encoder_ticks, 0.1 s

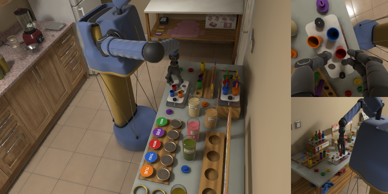R joints 111 22 -117 134 -64 3 29, 505 -42 129, -2 0 -100, -98 21 2, 44, tips 0 -34 177, 15 32 178, -15 32 178. Torso joints 697. Base. Camera 1188 -1380 1397, -44 59 -68, 86 50 -11
3310,2300,721,3569,1322,2079,2382,44,0,-34,177,15,32,178,-15,32,178,697,0,0,2048

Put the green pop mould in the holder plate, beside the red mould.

3318,2285,728,3535,1324,2104,2374,44,0,-34,177,15,32,178,-15,33,178,698,0,0,2048
